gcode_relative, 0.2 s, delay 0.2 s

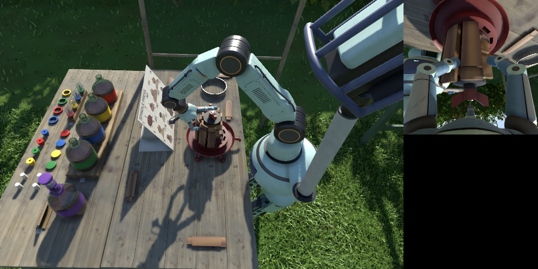R 352 -165 208, -48 -21 -86, -7 -96 27, 107, tips 0 -31 146, 34 23 148, -98 57 127. Base. Camera 337 651 1165, 0 -61 -79, -100 -3 3

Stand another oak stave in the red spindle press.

G91 G1 X15.1 Y6.9 Z9.9 A1.1 B0.0 C-0.5 S107.3
M100 (index) 1.1 0.2 0.0
